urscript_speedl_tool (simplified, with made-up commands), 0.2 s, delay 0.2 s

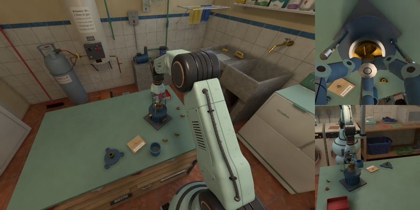R 2 556 590, 0 100 0, 81 -1 -59, 21, tips 0 -19 146, 16 9 146, -16 10 147. Base. Camera 1573, 0 71 70, 100 0 0

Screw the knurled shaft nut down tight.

speedl(in_tool([0.002, 0.002, -0.005, 0.00, 0.00, 0.00]), a=5)
rq_move(240)
set_thumb([0.000, -0.045, 0.015])
set_index([0.075, 0.026, 0.030])
set_middle([-0.071, 0.045, 0.031])
set_base([0.000, 0.000, 0.00])
